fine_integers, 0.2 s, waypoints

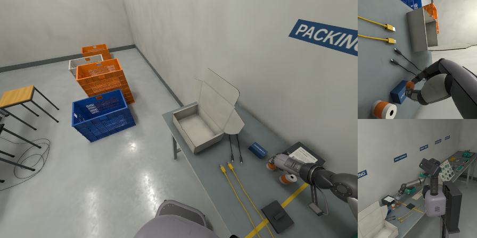R 399 -301 128, 39 -19 -90, 45 89 0, 6, tips 13 26 104, 13 51 105, 6 38 53, -8 36 47. Base. Camera 122 20 621, 61 19 -77, 30 -95 0
39861,-30064,12819,6232,26334,-1343,622,1265,2565,10439,1305,5098,10540,576,3796,5297,-836,3648,4726,0,0,0

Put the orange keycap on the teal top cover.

37116,-29942,13381,6002,26452,-1339,0,1386,3647,10140,1491,3937,10143,575,3800,5282,-837,3640,4664,-3,-2,-1
